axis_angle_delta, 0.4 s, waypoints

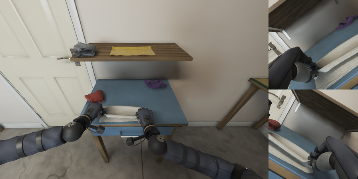R 519 -22 840, 63 23 -74, 75 7 66, 0, tips 13 38 125, 21 47 124, 3 48 126, -13 47 122, -28 49 110. L 539 185 840, 51 -14 -85, -84 12 -52, 0, tips 14 -37 125, 22 -49 125, 4 -48 125, -13 -47 122, -28 -49 109. Base. Head 0 38. Camera 136 0 1329, 79 0 -62, 0 -100 0

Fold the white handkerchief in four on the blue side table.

right position: -0.3 0.0 -0.4; rotation: 0.27 -0.95 -0.13 0.2; thumb: 0.3 1.5 -0.6; index: -0.1 -0.5 -0.3; middle: 0.1 -0.5 -0.2; ring: 0.0 0.1 0.0; little: 0.0 0.0 0.0
left position: -0.2 0.0 -0.3; rotation: -0.06 -1.00 0.05 0.3; thumb: 0.2 -1.6 -0.5; index: -0.1 0.7 -0.2; middle: 0.1 0.4 -0.2; ring: 0.0 0.0 0.0; little: 0.0 -0.1 0.0
base: 0.0 0.0 0.0
head: 0.1 -0.1
